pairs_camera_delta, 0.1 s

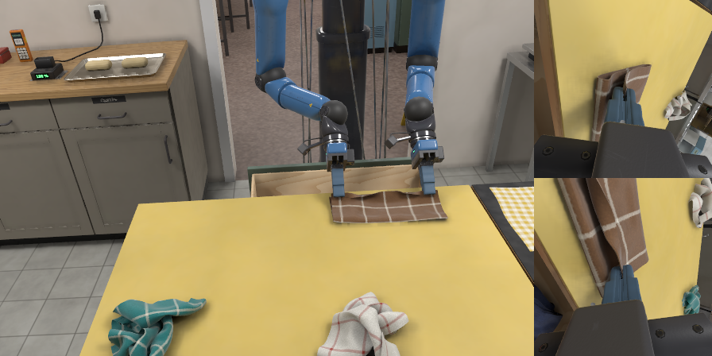R 186 39 1241, 2 96 -29, -8 -29 -95, 2. L 413 32 1226, 2 96 -29, -8 -29 -95, 3. Base. Camera 1547, -7 -84 -54

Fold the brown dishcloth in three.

R: position x=+0 y=+1 z=+0 rotation rx=-0.1 ry=+0.0 rz=+0.0 grip=-2 | L: position x=+0 y=+1 z=+1 rotation rx=-0.2 ry=+0.0 rz=+0.1 grip=-3 | base forward=+0 left=+0 turn_left=+0.0
